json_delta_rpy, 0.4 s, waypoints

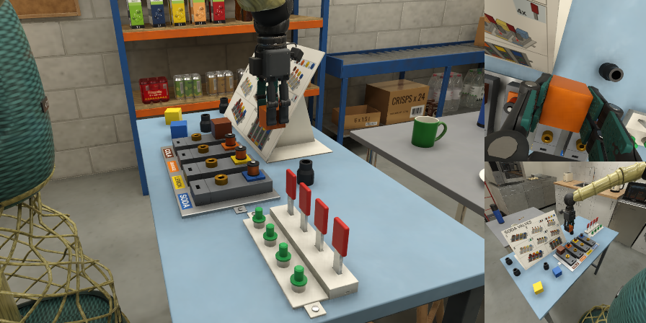R 723 -219 143, 1 0 -100, 4 -100 0, 47. Base. Camera 445 -998 405, 23 88 -42, 96 -27 -4

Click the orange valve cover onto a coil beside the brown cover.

{"arm": {"position": {"x": -65.9, "y": 64.3, "z": -3.9}, "rotation": {"roll": -0.2, "pitch": 0.4, "yaw": 0.2}, "grip": 0.33}}
